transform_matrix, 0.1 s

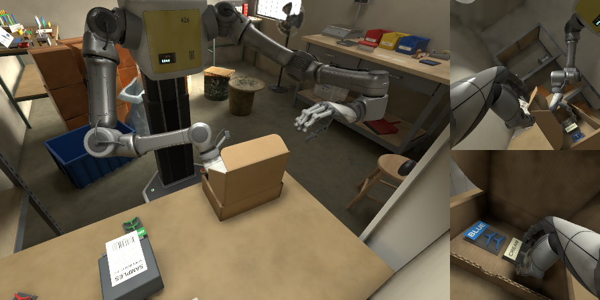R 605 -36 23, 2 21 -98, 100 -9 0, 48, tips 13 17 134, 25 81 136, 7 81 135, -11 81 131. L 676 172 253, -13 -73 -67, 12 66 -75, 55, tips 13 -15 134, 25 -87 135, 6 -86 135, -12 -88 131. Base. Camera 1011 -331 618, -65 43 -63, 53 85 3
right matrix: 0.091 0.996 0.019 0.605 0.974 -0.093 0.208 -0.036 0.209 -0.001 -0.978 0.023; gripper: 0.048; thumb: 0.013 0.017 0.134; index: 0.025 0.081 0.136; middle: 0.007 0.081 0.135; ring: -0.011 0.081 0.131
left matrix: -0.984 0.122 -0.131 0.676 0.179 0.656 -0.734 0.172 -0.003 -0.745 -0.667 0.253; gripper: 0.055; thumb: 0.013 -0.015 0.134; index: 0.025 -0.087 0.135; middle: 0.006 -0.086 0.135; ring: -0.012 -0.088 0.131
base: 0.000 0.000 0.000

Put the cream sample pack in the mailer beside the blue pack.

right matrix: 0.091 0.996 0.019 0.605 0.974 -0.093 0.207 -0.036 0.208 0.000 -0.978 0.023; gripper: 0.050; thumb: 0.013 0.016 0.134; index: 0.025 0.082 0.136; middle: 0.007 0.082 0.135; ring: -0.011 0.082 0.131
left matrix: -0.984 0.122 -0.131 0.676 0.179 0.656 -0.733 0.171 -0.003 -0.744 -0.668 0.253
